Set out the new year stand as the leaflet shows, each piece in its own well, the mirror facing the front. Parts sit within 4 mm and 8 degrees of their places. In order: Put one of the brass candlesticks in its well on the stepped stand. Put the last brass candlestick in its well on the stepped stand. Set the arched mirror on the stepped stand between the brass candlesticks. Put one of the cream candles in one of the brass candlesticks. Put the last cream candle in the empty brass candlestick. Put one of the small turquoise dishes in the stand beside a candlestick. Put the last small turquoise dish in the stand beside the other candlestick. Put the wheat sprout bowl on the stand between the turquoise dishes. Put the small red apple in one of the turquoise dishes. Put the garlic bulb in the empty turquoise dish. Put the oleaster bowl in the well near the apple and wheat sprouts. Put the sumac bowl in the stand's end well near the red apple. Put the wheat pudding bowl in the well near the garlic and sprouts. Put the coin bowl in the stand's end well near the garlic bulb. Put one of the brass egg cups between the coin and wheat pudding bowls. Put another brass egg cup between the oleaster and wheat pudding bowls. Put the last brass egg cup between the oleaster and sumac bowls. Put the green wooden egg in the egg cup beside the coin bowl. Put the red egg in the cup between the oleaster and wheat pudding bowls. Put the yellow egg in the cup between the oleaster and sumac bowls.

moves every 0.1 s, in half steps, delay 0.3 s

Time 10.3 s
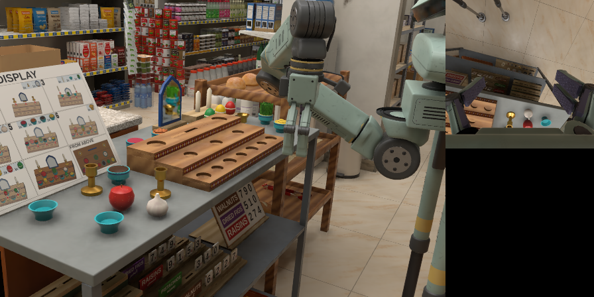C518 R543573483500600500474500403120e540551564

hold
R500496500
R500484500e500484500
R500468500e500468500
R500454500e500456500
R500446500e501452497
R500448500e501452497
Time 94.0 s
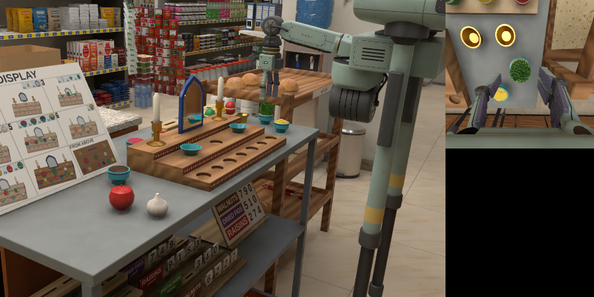C518 R546590690500600500549500587071e625546651

hold
R500502500
R500510500
R501522502
R501538502
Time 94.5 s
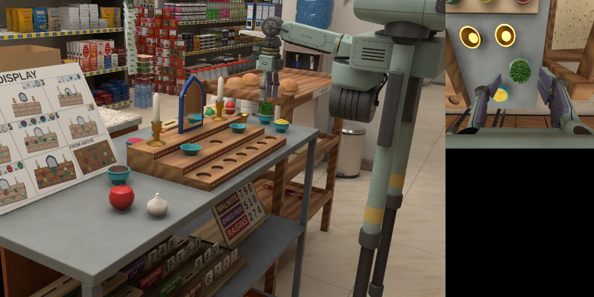C518 R545591690500600500549500587071e625547651

R500550500
R500556500
R500554500
R500542500
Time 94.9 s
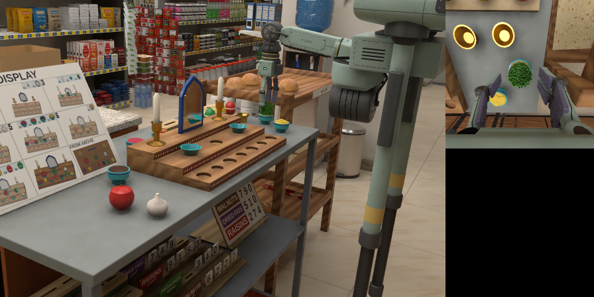C518 R545597691500600500549500587071e625549651

R500526500
R502516499
R500510500
R500506500
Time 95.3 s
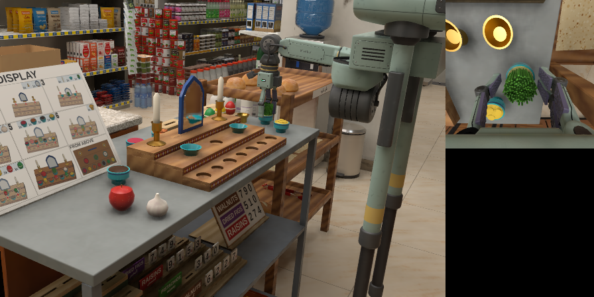C518 R545607691500600500549500587071e626554652

hold
hold
hold
R500500500500500500479
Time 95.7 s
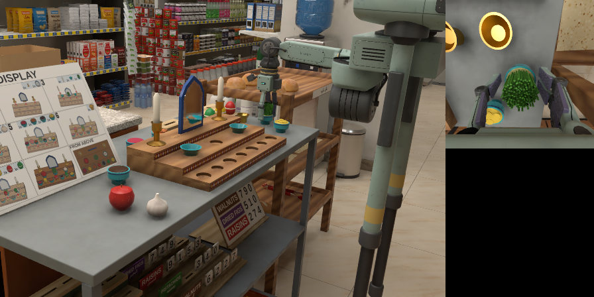C518 R545609691500600500549500587071e627555652

hold
hold
hold
hold
hold
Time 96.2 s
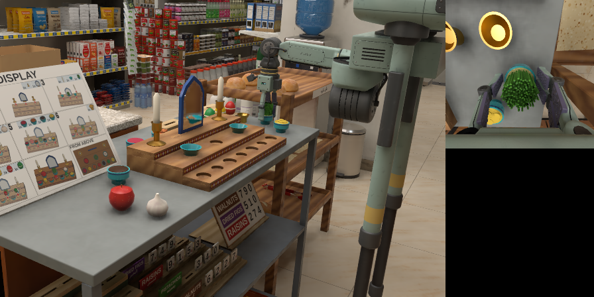C518 R545609690500600500549500587060e627555652

hold
R500500500500500500495
R500492500
R499480498
R495462489500502500500
R488444475500506500500
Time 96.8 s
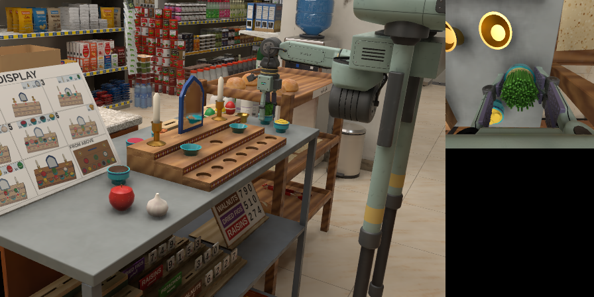C518 R545609691500600500549500587054e627555652

R478436451500510500500
R468440429500514500500
R461454410499518498500
R457466401497520499500
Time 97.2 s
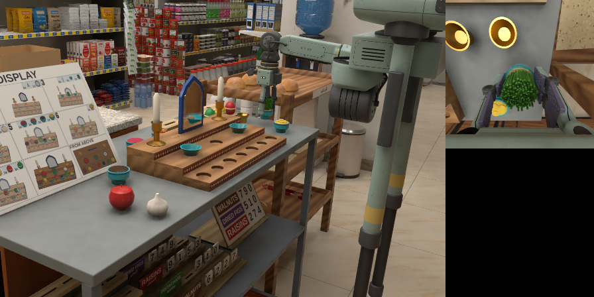C518 R544601688500600500551500586054e626551651

R452476395498520501500
R451482393498522501500e469478505
R451488393498522501500
R451492393498522501500
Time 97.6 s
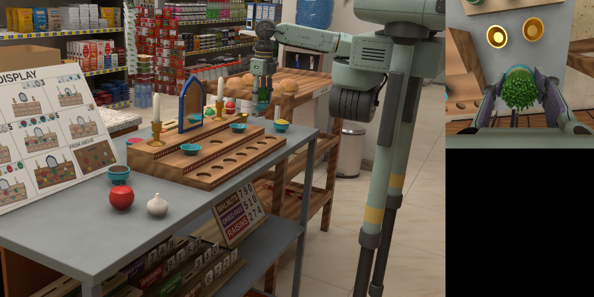C518 R537591671500600501561499579054e624544650

R451496393497522499500
R451498393497522499500
R452500395500522500500e436476505
R453500392500522500500e424500513
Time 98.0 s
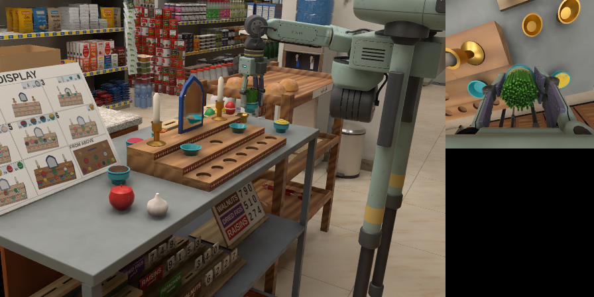C518 R527588648500600501572500569054e616538651

R450502391498522501500e415502510
R452502395498520501500e408502507
R452504395498520501500e402504503
R454504394498522501500e398500494
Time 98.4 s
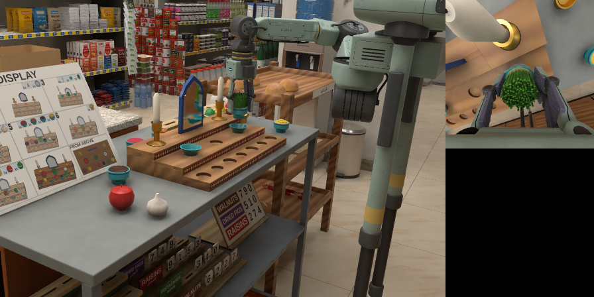C518 R517588625500600501583499556054e602533653

R458510403498520501500e402512492
R465512424500516500500e416516490
R477518449498510501500
R489522476
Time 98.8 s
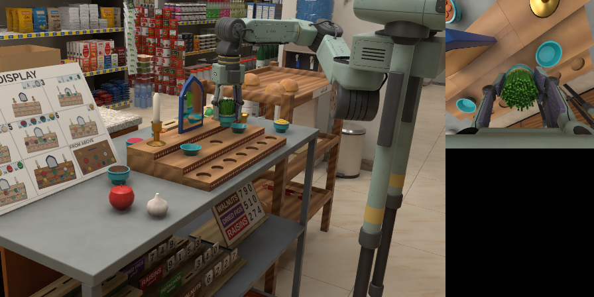C518 R506589603500600500591500543054e581533653

R498520496
R501514502500500500500
hold
R500502500
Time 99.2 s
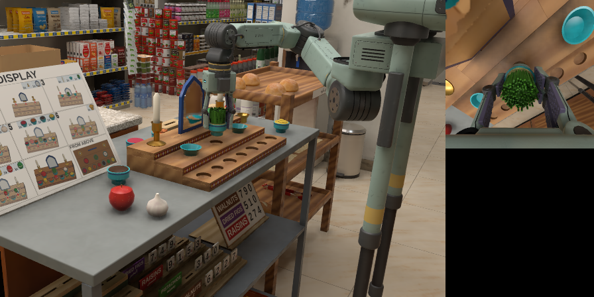C518 R501593591500600500594500535054e569535651

hold
hold
R498510501
R497520503
R499520503
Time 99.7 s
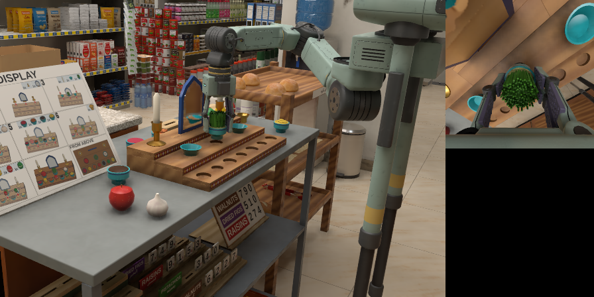C518 R501595591500600500594500535054e569536651

R500514500
R500510500
hold
R500502500
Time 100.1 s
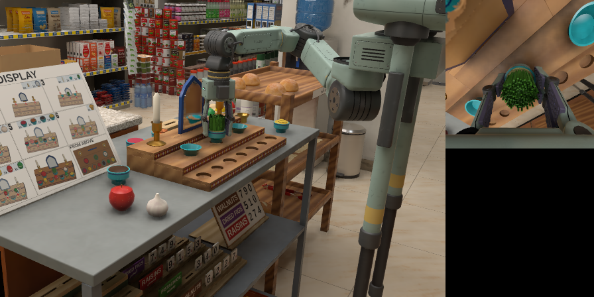C518 R501598592500600500594500535054e568537652

R500500500
hold
hold
R500500500500500500516
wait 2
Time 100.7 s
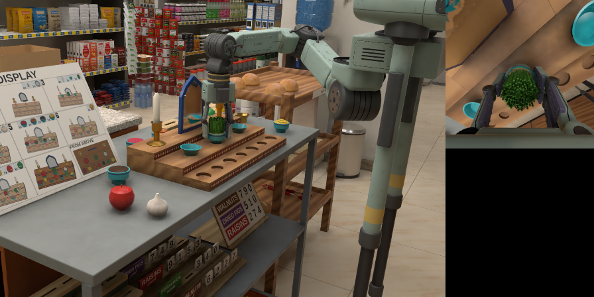C518 R501599592500600500594500535054e568538652

hold
hold
hold
R500494500
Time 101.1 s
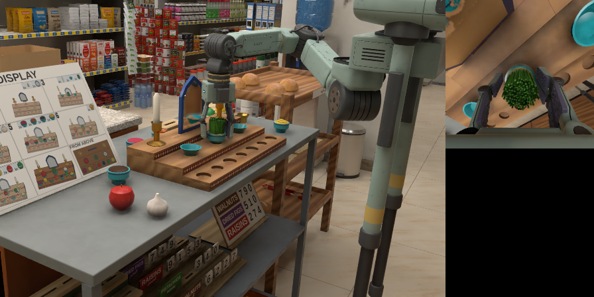C518 R501599592500600500594500535068e568538652

R500482500
R500466500
R500454500
R498444496
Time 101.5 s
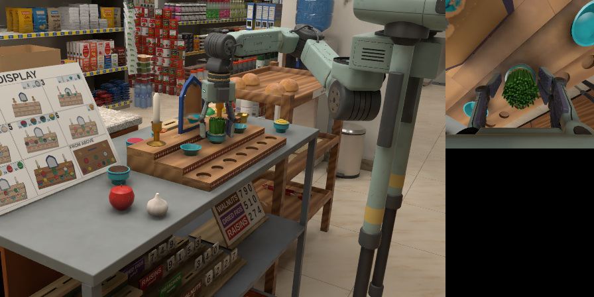C518 R501598592500600500594500535070e568538652

R496436491500498500500
R487442475500496500500
R476454458500492500500e454480477
R466472434500486500500e429492471
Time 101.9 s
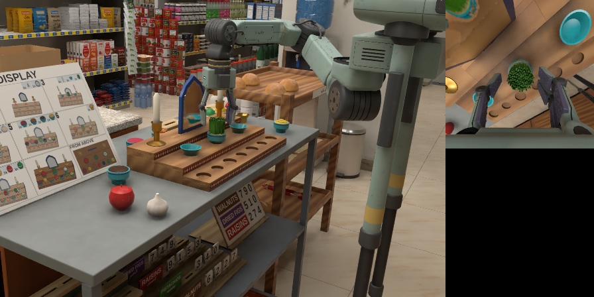C518 R501588591500600500594500535070e569533650

R457492416500482500500e404518467
R452506405500480500500e392524457
R448512401500480500500
R447512399500480500500
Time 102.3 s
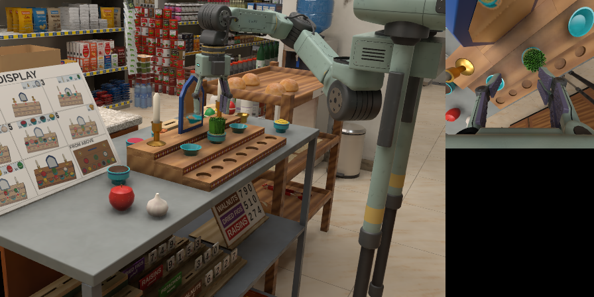C518 R495579581500600500591500542070e560529646

R446512397498478501500
R448514401498478501500
R449514402499480503500
R448514401499480503500e429512418
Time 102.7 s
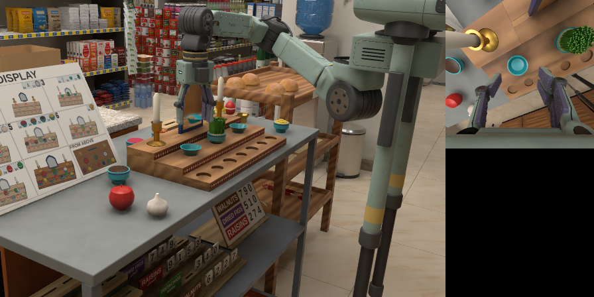C518 R484581559501600500583499556070e539532634

R448514401499480503500e434516414
R449514402499480503500e441516410
R448512401499480503500
R447514399498478501500
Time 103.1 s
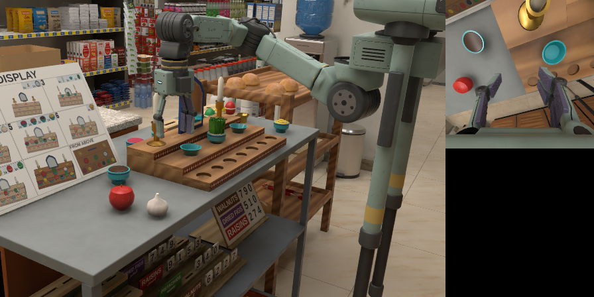C518 R473584538501600500574499568070e522533617

R447514399499478503500
R449514402499480503500
R449516402499480503500
R455520417499484503500
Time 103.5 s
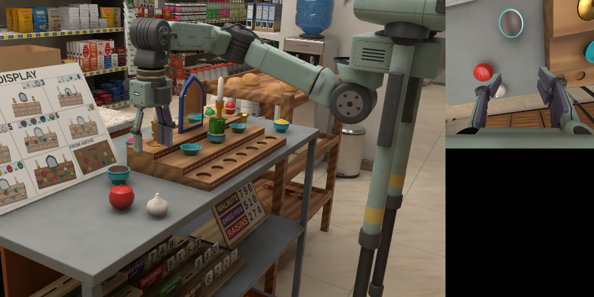C518 R463587517502600500563499578070e510536596

R465526439499488503500
R477528464499492503500e496510458
R489528485
R496522500
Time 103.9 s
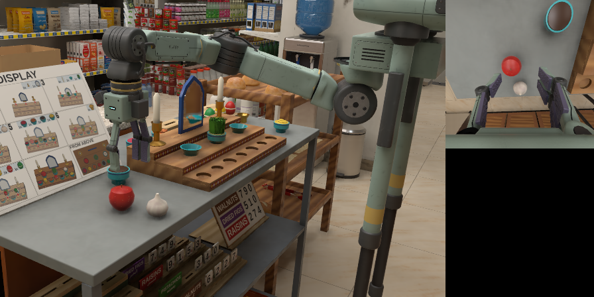C518 R453591498501600500552499585070e505540573

R499514503
R498508501
hold
hold
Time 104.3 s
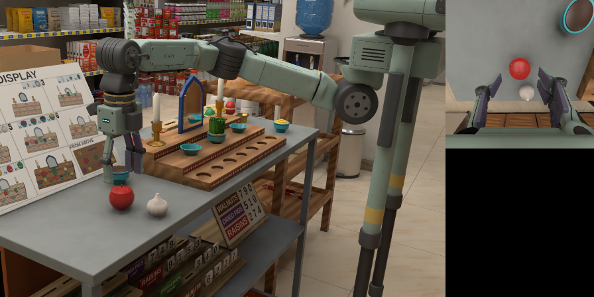C518 R451596495501600500550500587070e504542568

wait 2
R498512501
R498524501
R499542503
R500552500
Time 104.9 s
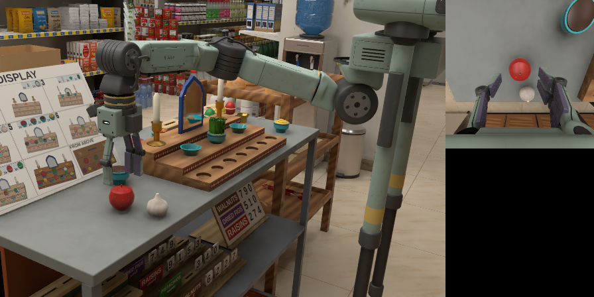C518 R451596495500600500550500587070e504543568

R500548500
R500532500
R500518500
R500512500
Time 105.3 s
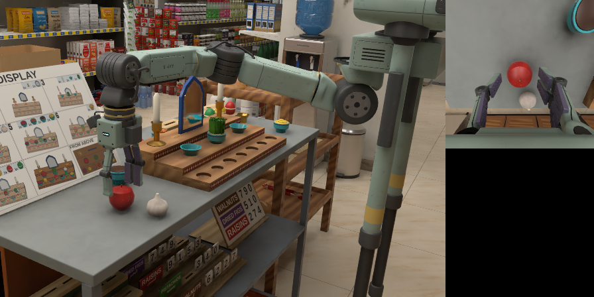C518 R451604495500600500550500587070e503547569

hold
hold
R500500500
hold
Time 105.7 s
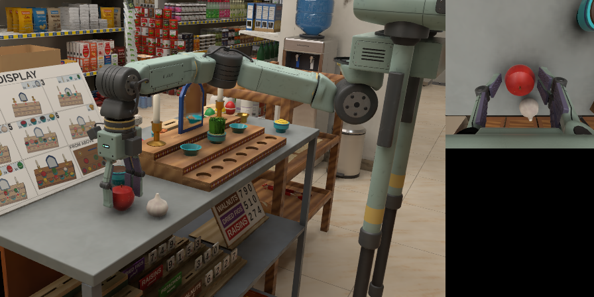C518 R451609495500600500550500587070e503549569

R500500500500500500479
hold
hold
hold
hold
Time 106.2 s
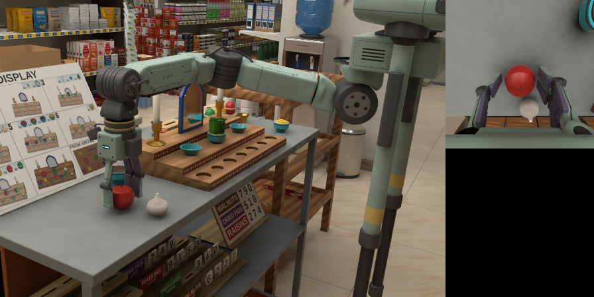C518 R451610495500600500550500587066e503549569

hold
R501498502500500500494
R502492505
R507482516
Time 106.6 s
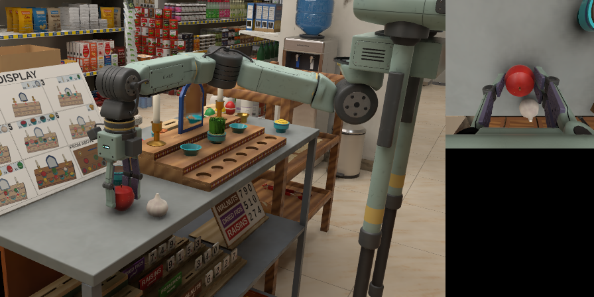C518 R451609495500600500550500587053e503549569

R519472537
R530466561
R541462580
R548460595
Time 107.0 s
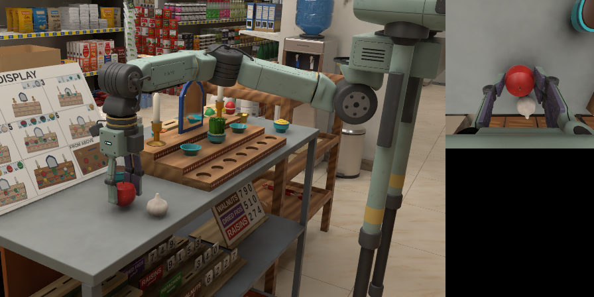C518 R452607498500600500550500587053e503548571

R549464598
R550466600501498497500
R549466598
R549466598
